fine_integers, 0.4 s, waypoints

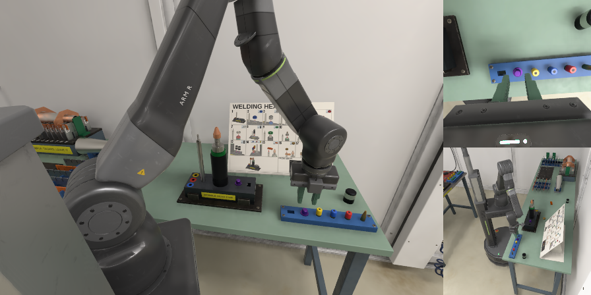R 149 -474 78, 15 -7 -99, -42 -91 0, 28. Base. Camera -247 -154 504, 87 -16 -46, -22 -97 -6
14923,-47415,7815,30256,-6709,2463,2848,0,0,0

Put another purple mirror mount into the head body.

14967,-47493,3546,30238,-6677,2416,2848,6,8,1
